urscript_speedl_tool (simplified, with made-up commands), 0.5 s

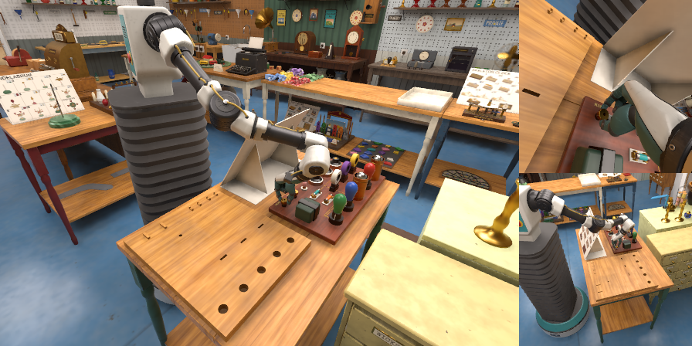R 96 570 765, 0 100 0, -66 0 75, 8, tips 7 30 124, 17 61 125, 7 45 70, -10 41 62, -21 41 56. Base. Camera 597, 1 51 86, 100 -1 0

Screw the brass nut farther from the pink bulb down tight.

speedl(in_tool([0.000, 0.000, 0.000, 0.00, 0.00, 0.00]), a=5)
rq_move(212)
set_thumb([-0.019, -0.035, 0.007])
set_index([0.005, 0.033, 0.008])
set_middle([0.000, 0.000, 0.000])
set_ring([0.000, 0.000, 0.000])
set_little([0.000, 0.000, 0.000])
set_base([0.000, 0.000, 0.000])
